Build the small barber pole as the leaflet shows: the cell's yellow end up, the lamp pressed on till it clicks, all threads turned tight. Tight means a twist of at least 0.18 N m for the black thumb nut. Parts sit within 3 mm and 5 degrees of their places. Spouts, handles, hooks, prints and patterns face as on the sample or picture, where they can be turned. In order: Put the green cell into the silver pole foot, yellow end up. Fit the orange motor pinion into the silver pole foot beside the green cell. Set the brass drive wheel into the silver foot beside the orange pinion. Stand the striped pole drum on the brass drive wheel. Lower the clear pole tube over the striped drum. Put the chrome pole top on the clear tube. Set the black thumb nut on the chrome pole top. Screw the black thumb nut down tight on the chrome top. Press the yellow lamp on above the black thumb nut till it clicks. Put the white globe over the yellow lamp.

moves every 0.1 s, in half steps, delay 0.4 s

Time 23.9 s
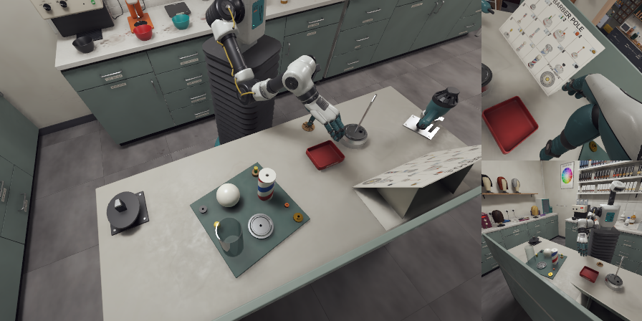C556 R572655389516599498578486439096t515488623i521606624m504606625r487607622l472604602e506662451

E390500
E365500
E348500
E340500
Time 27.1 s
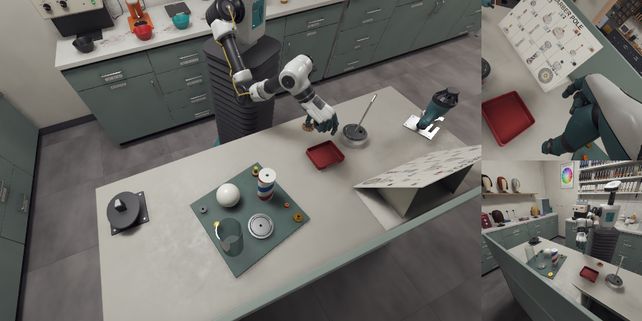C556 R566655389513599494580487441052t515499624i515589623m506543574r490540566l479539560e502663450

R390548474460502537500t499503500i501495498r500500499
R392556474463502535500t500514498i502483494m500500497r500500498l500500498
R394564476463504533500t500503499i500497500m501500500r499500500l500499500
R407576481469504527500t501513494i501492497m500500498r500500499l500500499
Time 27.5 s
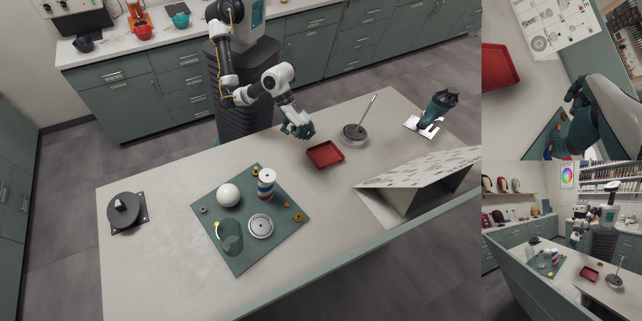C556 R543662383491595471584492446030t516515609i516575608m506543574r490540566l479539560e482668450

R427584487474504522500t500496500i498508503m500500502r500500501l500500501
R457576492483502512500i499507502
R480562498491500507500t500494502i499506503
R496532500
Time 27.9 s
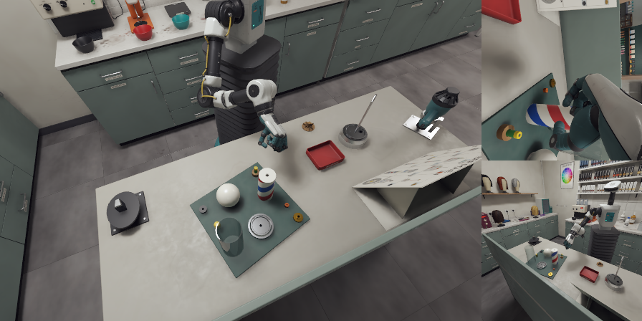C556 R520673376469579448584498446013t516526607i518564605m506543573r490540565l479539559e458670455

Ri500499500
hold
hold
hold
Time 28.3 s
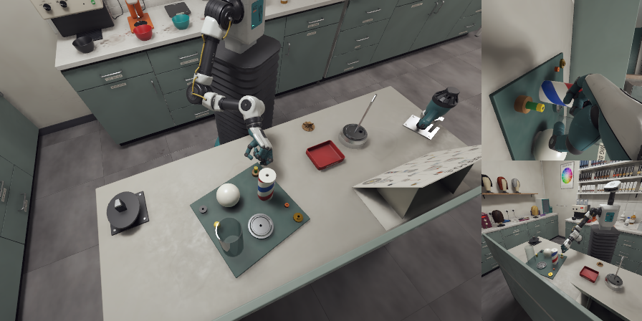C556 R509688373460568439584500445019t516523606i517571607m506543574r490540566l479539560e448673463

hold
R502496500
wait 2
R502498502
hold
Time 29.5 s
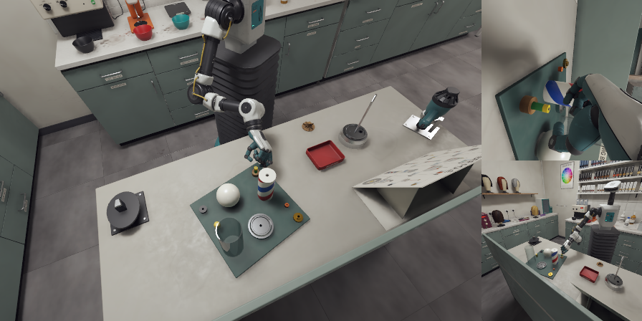C556 R509690373460568439584500445019t517523606i517570607m506543574r490540566l479539560e448673464

Ri499504502
hold
hold
hold
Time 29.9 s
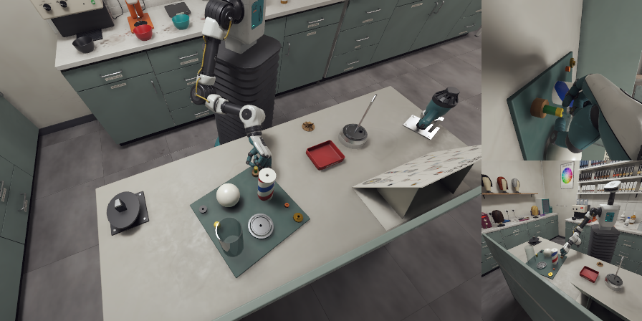C556 R509697371459568439583500444007t517531605i518563606m506543572r490540564l479539558e451676466

Rt501504500i501495500
R500498500
Rt500504500i501495500
Ri501495500
R502496502t499502500i500495500
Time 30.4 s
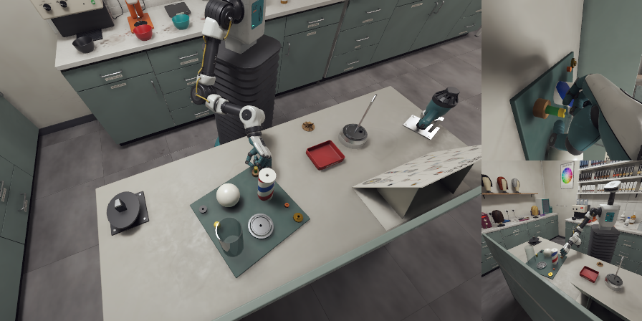C556 R509698371459568439583500444015t517526606i517568608m506543574r490541566l479539559e451676467

Rt500502500i500495500
Rt500503500i500495500
Rt500504500i500497500
Rt501502499i501497498
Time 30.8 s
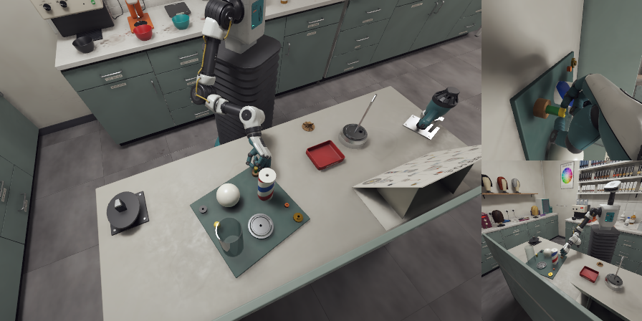C556 R509698371459568439583500444007t517530606i518561608m506543574r490541566l479539559e451676467

Rt501505497i501494496m500500497r500500497l500500498
Rt501508495i502491494
Rm500500497r500500497l501500497
Rt501508496i502490495m500500497r500500497
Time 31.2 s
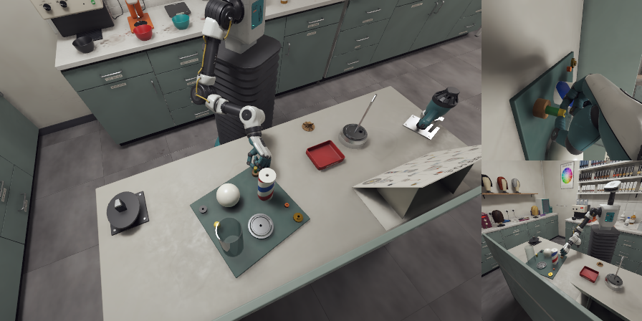C556 R509698371459568439583500445003t517532607i518558609m506543574r490541566l479539559e451676467

Rm500500497l501501498
Rm500500497r500500497l500500498
hold
Rm500500497r500501497l500500498
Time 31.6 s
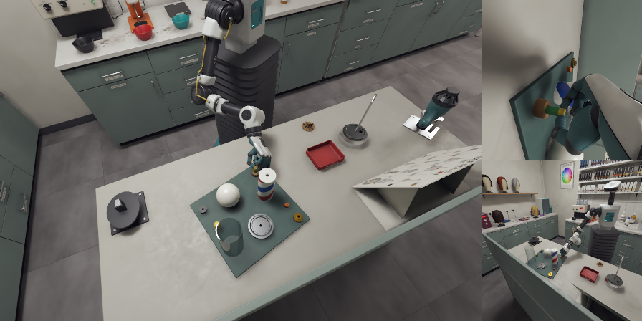C556 R509698371459568439583500445001t518534605i519557608m506543571r490541562l479539557e451676467

R500480502500500502500
R500452502m500500497r500501498l500501498
R504422502498504502500
R510402503496512502500t500508497m500501498r499501498
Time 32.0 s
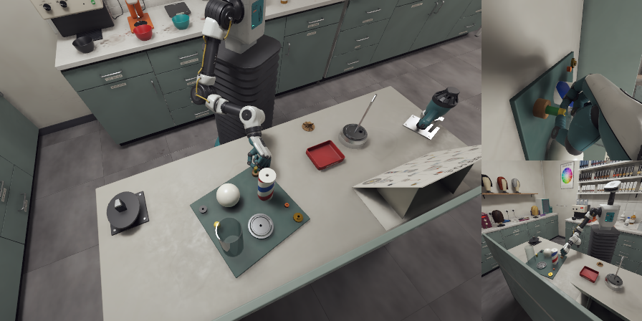C556 R509698371459568439583500445001t518534606i519557608m507543567r490540559l479539554e451676467

R519410510496516502500
R528432521498516502500m500501499r500501499l500501499
R531470533502512500500
R529498537502512500500
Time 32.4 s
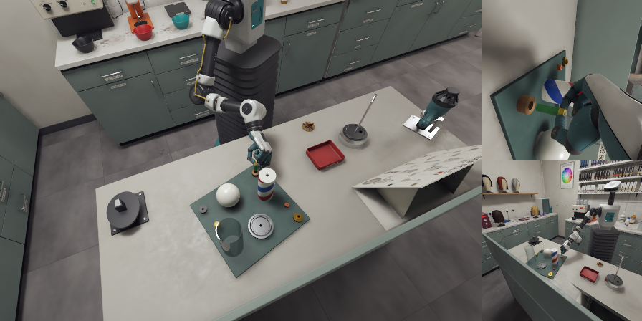C556 R509688371458567439582500443001t518534606i519557608m507544564r490542557l479540552e450674463

R519510532
R510506517500504500500
hold
hold
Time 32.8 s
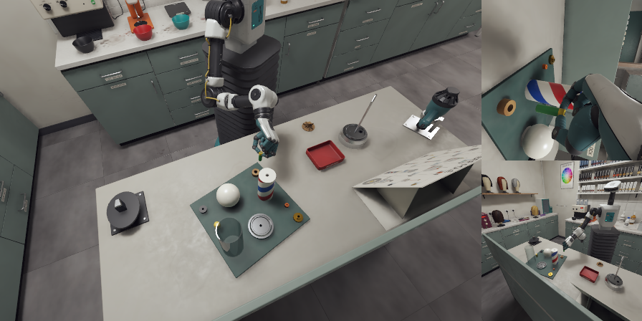C556 R514677376452567444576500435002t518534606i519557608m507545563r490543556l478541551e463677463

hold
B501500501
B505500509
B513500523
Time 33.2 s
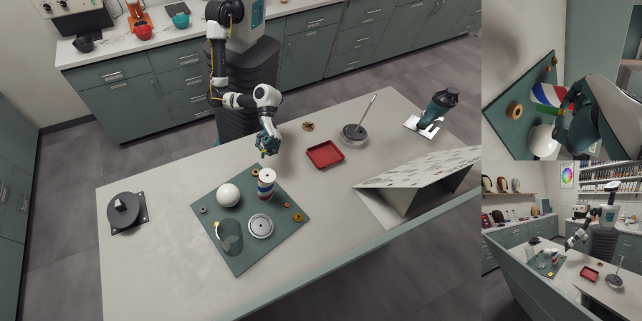C556 R516678379450567445574500433002t517534606i519557608m507545563r490543556l478541551e469680467

B522501540
B530501553
B536502563
B540502569
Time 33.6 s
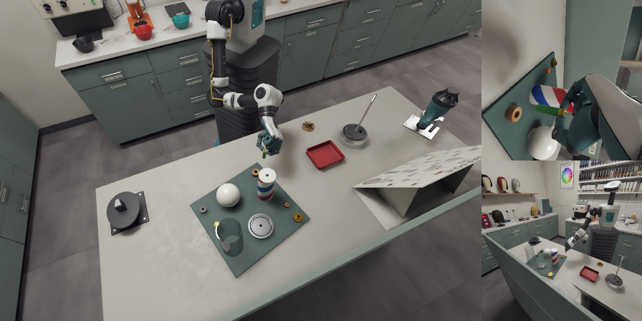C556 R519678379451567444575500434002t517534606i519557608m507545563r490543556l478541551e470680466

R499496504 B541503572
B539503569
B534502562
B527501549
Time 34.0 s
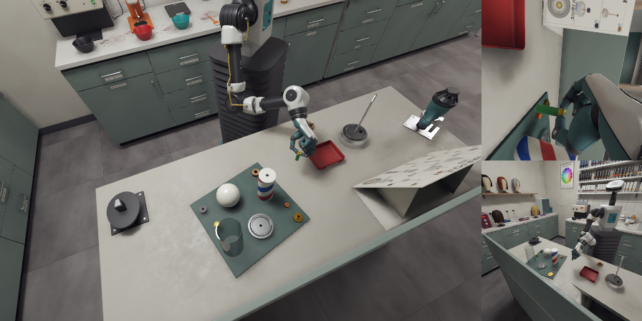C556 R556679375461567437585500447002t517534606i519557608m507545563r490543556l478541551e492680456

B519501534
B510501517
hold
hold
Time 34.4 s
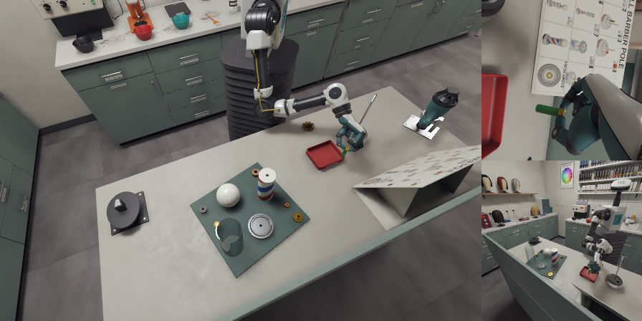C556 R601679381473567431593501464002t517534606i519557608m507545563r490543556l478541551e522680447

hold
hold
hold
hold
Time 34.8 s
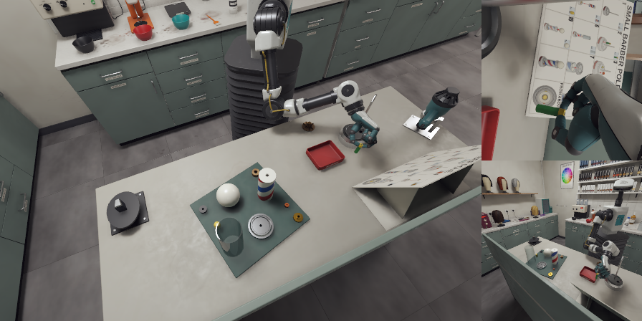C556 R610678383476567430595501468002t517534606i519557608m507545563r490543556l478541551e532680445

hold
hold
hold
E488500
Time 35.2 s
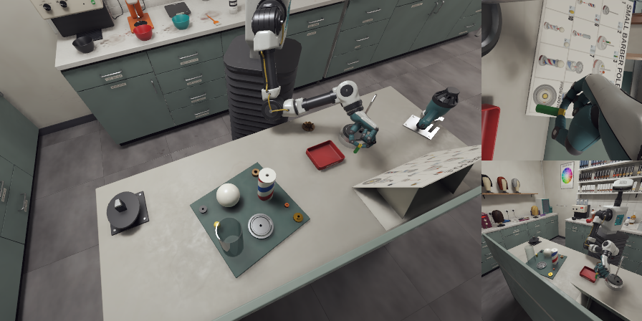C556 R610679383476567430595501468002t517534606i519557608m507545563r490543556l478541551e532680445

E465500
E440500
E429500
E441500
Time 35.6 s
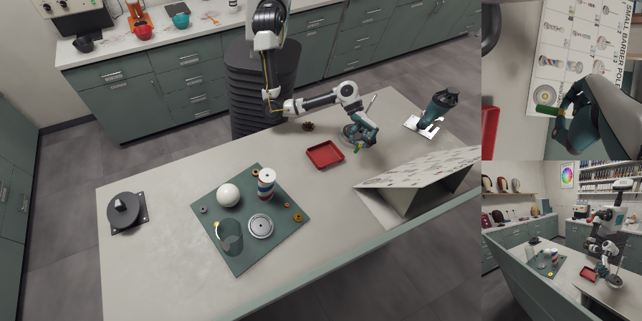C556 R610678383476567430595500468002t517534606i519557608m507545563r490543556l478541551e532680445

hold
hold
hold
hold
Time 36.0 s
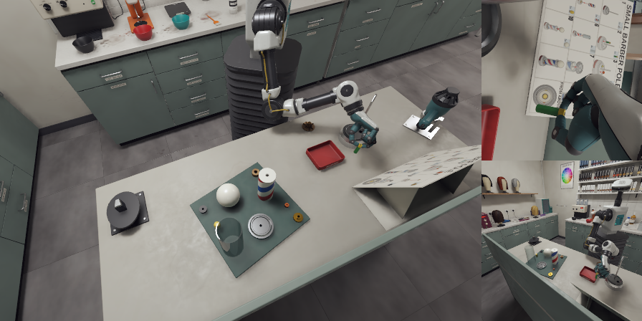C556 R610678383476567430595500468002t517534606i519557608m507545563r490543556l478541551e532680445

hold
hold
R500490502
R502462502500506500500
R508428502500512500500
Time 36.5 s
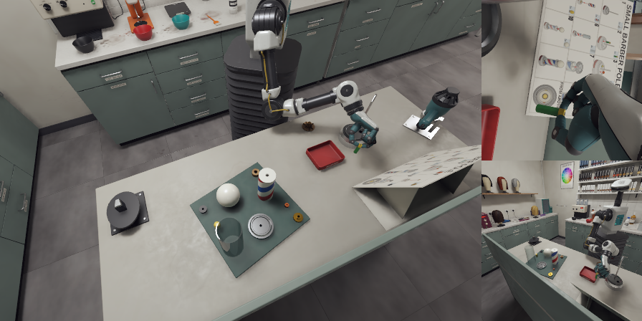C556 R610678383476567430595500468002t517534606i519557608m507545563r490543556l478541551e532680445

R519392506500526500500
R529376510500538500500
R547380519500550498500
R560402526502556498500
R572428536502556498500
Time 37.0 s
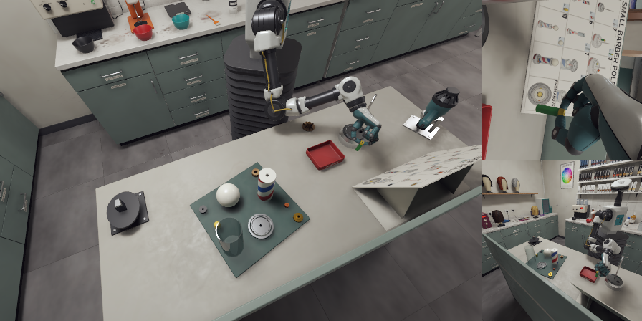C556 R610672383474567431594500465002t517534606i519557608m507545563r490543556l478541551e537679445

R575452545502552498500
R568482560500548498500
R557506576500544498500
R533544592500536498500
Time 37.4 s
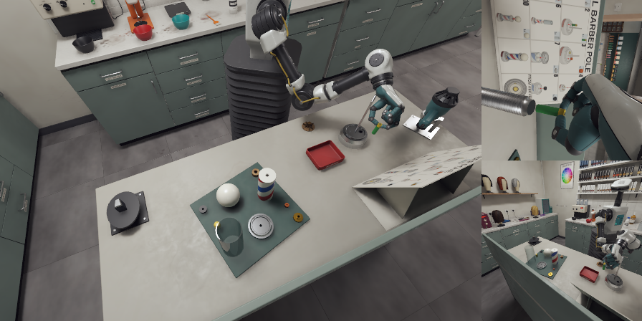C556 R618650386454568443578500438002t517534606i519557608m507545563r490543556l478541551e569668452

R509572600498530500500
R485598589498524502500
R475608575499520504500
R476608550499516504500
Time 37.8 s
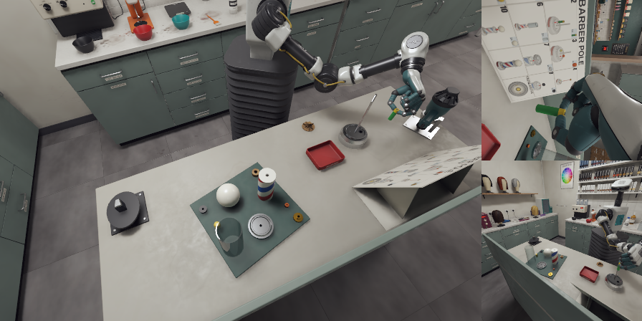C556 R631646398439570463552500415002t517534606i519557608m507545563r490543556l478541551e588653463

R481602533500514502500
R489584516500510500500
R494564509
R497534506500502500500
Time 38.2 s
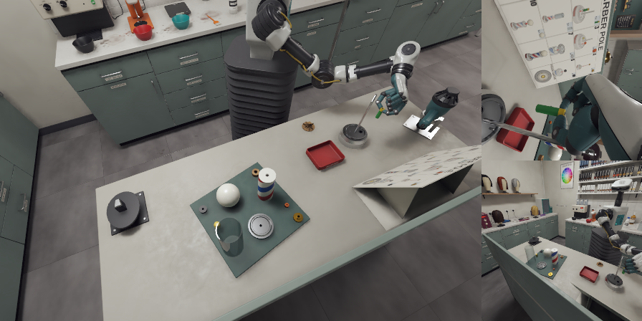C556 R631664416432569474536499407002t517534606i519557608m507545563r490543556l478541551e586660475

hold
hold
hold
hold
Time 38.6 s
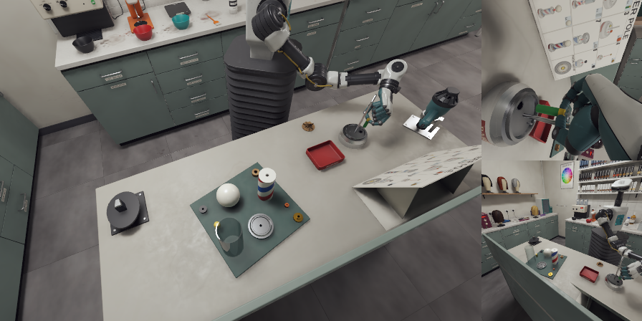C556 R628682420430568478529500404002t517534606i519557608m507545563r490543556l478541551e582665478

hold
R498500502
R498504502
R498506502
R498506502
R498506502
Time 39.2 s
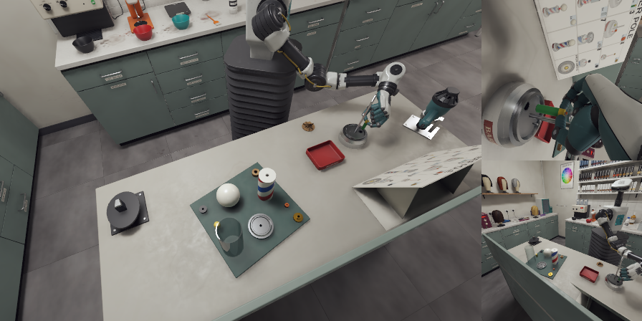C556 R628684421430568479529500404002t517534606i519557608m507545563r490543556l478541551e581666478

R498506502
R497504504
R497506504
R499506504
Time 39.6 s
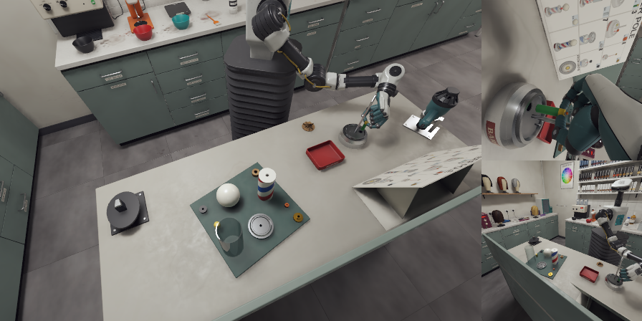C556 R628685420430568479529500404002t517534606i519557608m507545563r490543556l478541551e581666478

R500506502
R500504502
R498502502
R497502504
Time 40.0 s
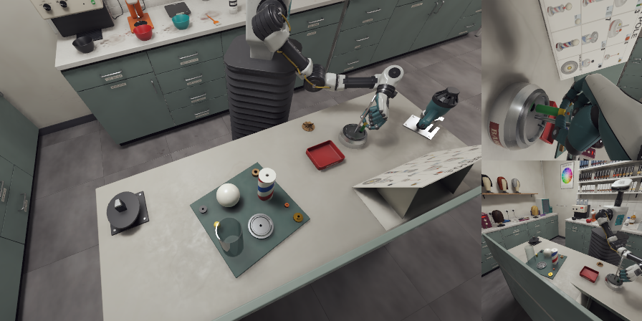C556 R628687420430568479529500404002t517534606i519557608m507545563r490543556l478541551e580667478

R498502502
R500502502
R500502502
R499502504
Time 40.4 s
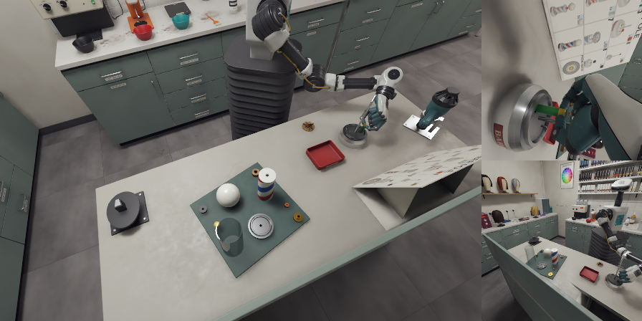C556 R628689420430568479529500404002t517534606i519557608m507545563r490543556l478541551e580667478

R497506504
R498508502
R498508502
R500506502
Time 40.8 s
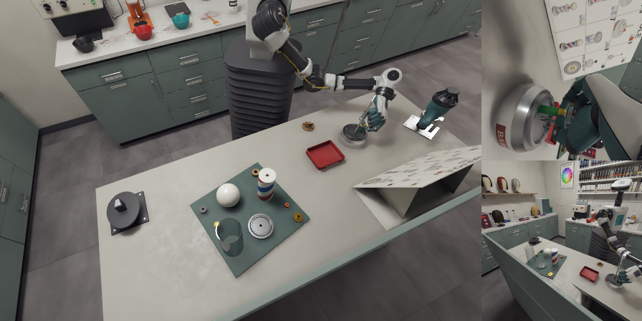C556 R628690420430568479529500404002t517534606i519557608m507545563r490543556l478541551e580667478

R500508502
R500508502
R498506502t502508495
R498506502
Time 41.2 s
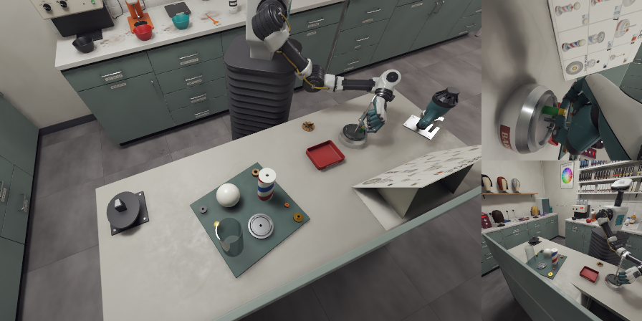C556 R628692420430568479529500404002t517534606i519557608m507545563r490543556l478541551e580667478

R498508502
R500508502
R500508502
R500508502
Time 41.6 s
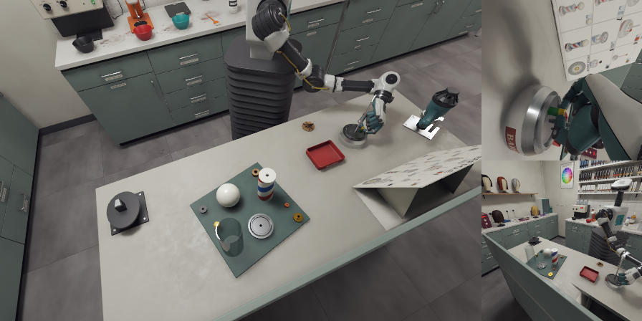C556 R628694421430568479529500404002t518534606i519557608m507545563r490543556l478541551e579668478

R498508502
R498508502
R498496502
hold
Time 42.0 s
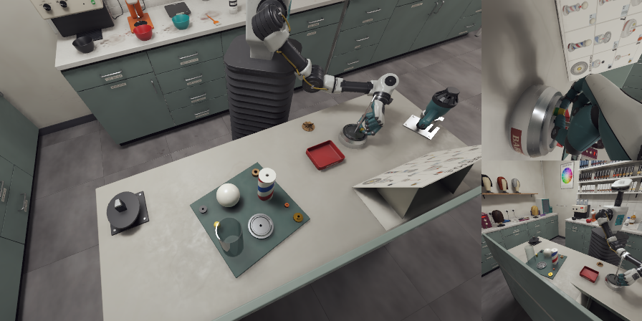C556 R628696421430568479529500404002t518534606i519557608m507545563r490543556l478541551e579668478

hold
hold
hold
hold
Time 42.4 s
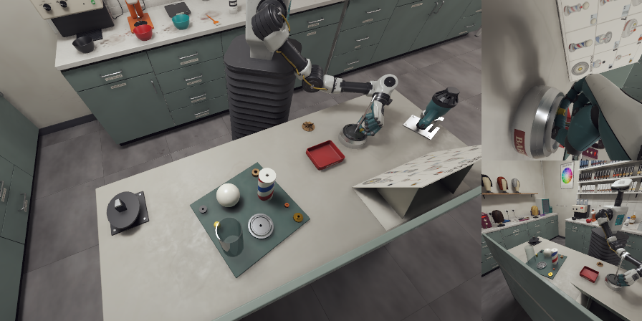C556 R628697421430568478529499404002t518534606i519557608m507545563r490543556l478541551e579668478

Rt500505498i501495498
Rt500501500i500499500
R500494502t500498500i500502500
Rt500496500i499503499
hold
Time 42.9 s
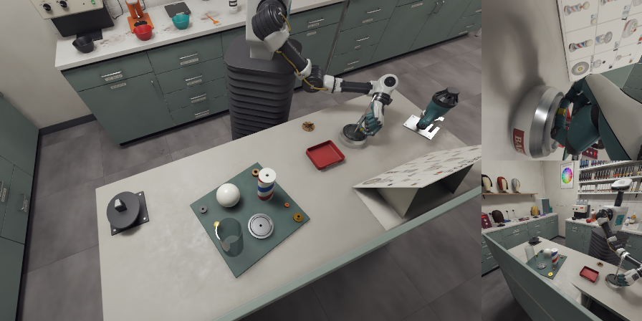C556 R628697421430568479529500404002t519534606i519557608m507545563r490543556l478541551e579668478

R498496502
Ri500504500m500499504r500500503l500500502
Rm500499506r500499504l500499503
Rm500500507r500498507l501498506
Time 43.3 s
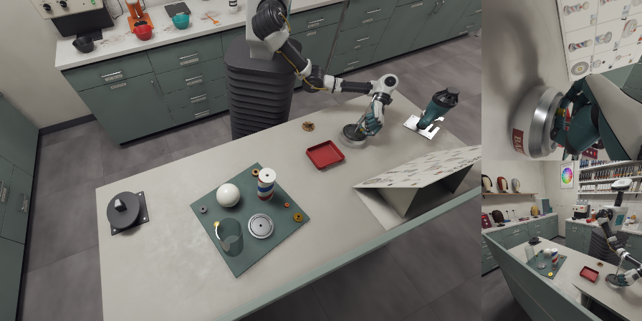C556 R628697421430568479529500404005t518532606i518560608m507545563r490543556l478541551e579668478

Rt499500500m500500506
Rm500500505r499500503l500500503
Rr500500502l500500502
Rm500500502r500500502l500500502
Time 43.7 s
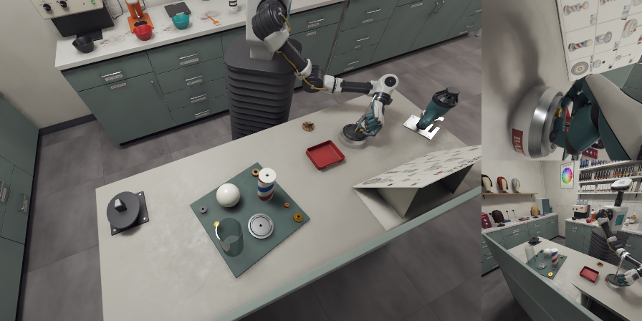C556 R628697421430568479529500404009t518530606i518563608m507544566r490542559l478541553e579668478

hold
hold
Rr500499501
hold
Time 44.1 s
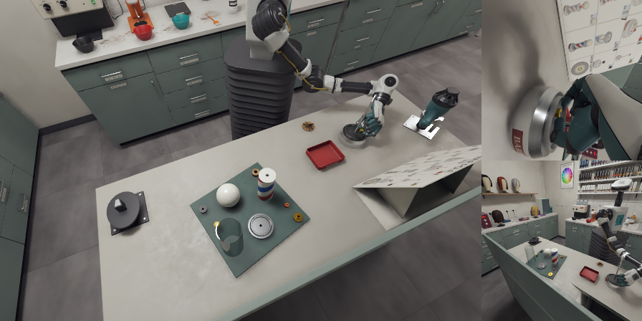C556 R628697421430568479529500404009t517530606i518564608m507544574r490541565l478539559e579668478

hold
R497498504
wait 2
Ri499500500
hold
R498488502
R498472502
R500460502
R500460502
R500470502
R498484502
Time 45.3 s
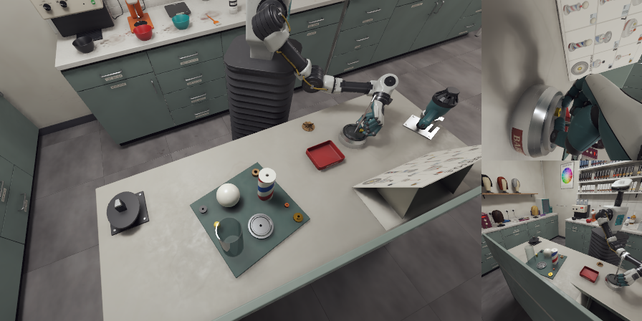C556 R627696421430568479529500404009t517530606i518564608m507544574r490540566l478539559e579668478

hold
hold
hold
R499496504t500499501i500501502
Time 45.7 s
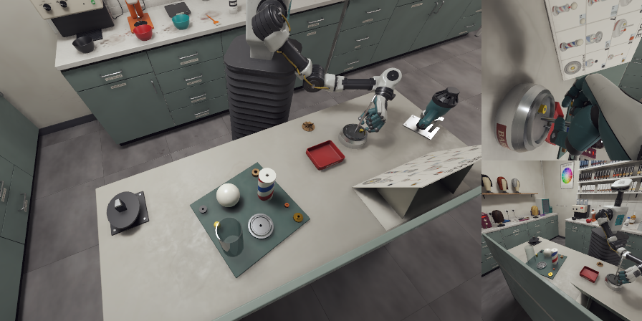C556 R627690421430568479529500404009t517530606i518564608m507544574r490540566l478539559e580667478

Rt500494508i498508510
Rt500480517i497523517
Rt499468516i498530513
Rt500466507i500529504
Rt498479500i501517499
Rt498491498
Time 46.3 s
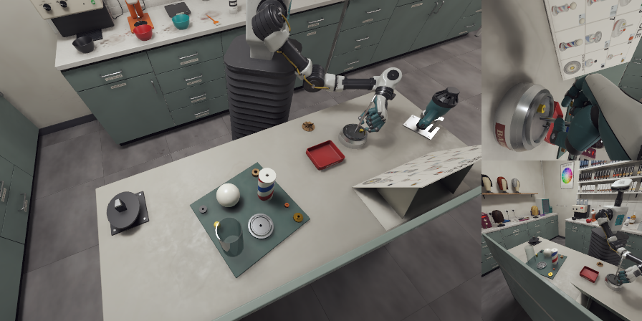C556 R627689421430568479529500404013t517528609i517567612m507544574r490540566l478539559e580667478

hold
hold
R513470484501508496500t500510501i500490501
R525440464504516491500t500516501i500488501
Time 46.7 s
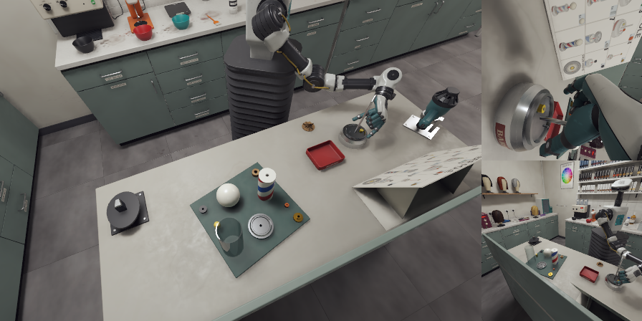C556 R627689421430568479529500404069t517490624i515604624m507544574r490540566l478539559e580667478

R532408439503524482500t500514501i500487500
R525398425504528480500t500512500i500489500
R511386410503530476500t500513500i500489500
R499386402501530474500t500513500i500488500
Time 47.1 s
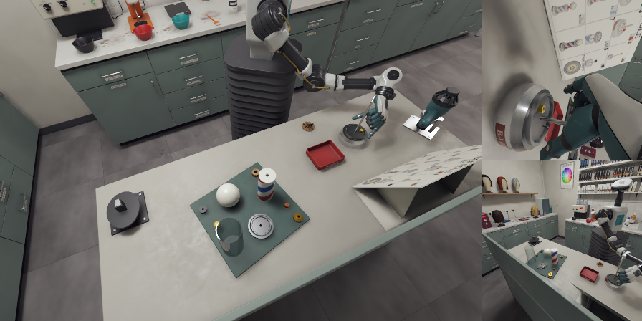C556 R628688420430568480527500404066t515491624i515601625m507544574r490540566l478539559e581666477

R482394395499530471500t500511500i500489500
R470404392497530471500t500509500i500490500
R456416390495532471500t500507500i500495500
R445426385493532472500t500503500i500497500
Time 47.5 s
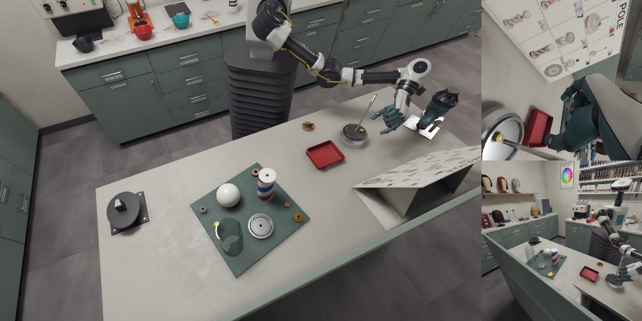C556 R634669406437577494509500400039t515510625i515583626m507544574r490540566l478539559e591650464

R433440385493532474500t500500499i500497500
R422450387492534476500t500506498i500491498m500500499r500501499l501500499
R413466393490534476500t500501500i499500500m499500500r500501500l501500500
R404478398488534477500m500500501
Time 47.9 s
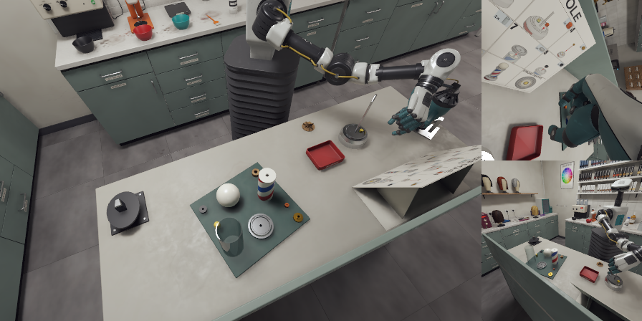C556 R629651384454588506487499401020t515522625i515571626m507544574r490540566l478539559e592634447

R395496402488538479500m500500501
R387508409489540482500i500501500
R383524422489540486500
R380536434488540488500
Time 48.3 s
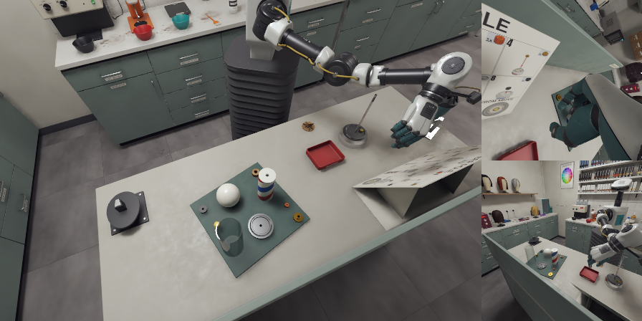C556 R615642360472595510464499407013t515526623i515566625m506544573r490540566l479539559e585624432

R380550448488542489500
R379558460487544491500
R379570475487548493500
R383578485489548494500
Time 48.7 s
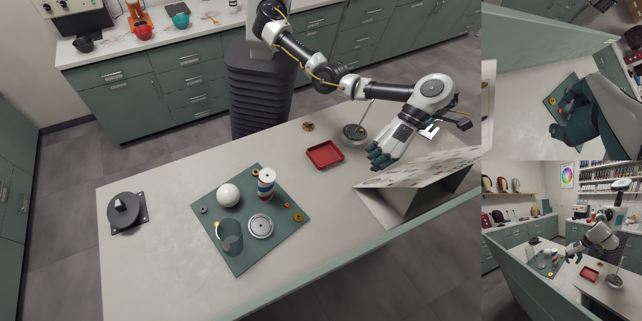C556 R594644341487599508440499420017t515524624i515569625m506544574r490541566l479539559e573624420

R392584500489548496500
R397588509491550496500
R409586519490550498500
R422584526488550498500
